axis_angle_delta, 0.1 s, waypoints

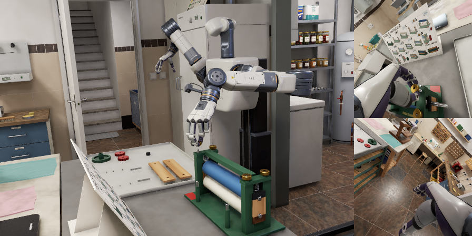R 193 -596 379, 0 0 -100, 100 0 0, 96, tips 15 -12 123, 21 106 124, 4 106 125, -13 107 122, -28 104 102. L 494 550 204, 0 0 -100, -84 -54 0, 16, tips 15 -31 124, 24 -61 125, 6 -63 125, -10 -42 56, -22 -42 51. Base. Camera 914 1488 501, -34 -92 -20, -93 36 -6

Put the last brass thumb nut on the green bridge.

right position: 0.0 0.0 0.0
left position: 0.0 -0.2 -0.9; gripper: 0.1; thumb: 0.2 -1.4 -0.4; index: -0.2 0.8 -0.3; middle: 0.0 0.6 -0.2; ring: 0.0 0.0 0.0; little: 0.1 0.1 0.0
base: 0.0 0.0 0.0
